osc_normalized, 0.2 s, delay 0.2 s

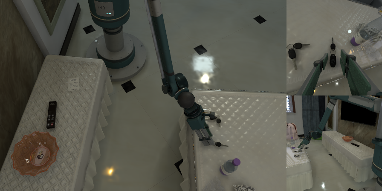R 890 720 49, 31 55 -77, 95 -17 26, 50. Camera 1371 394 1288, -50 -5 -87, -11 99 1

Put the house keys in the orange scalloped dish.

[0.000, 0.002, -0.033, 0.001, 0.002, 0.015, 0.60]
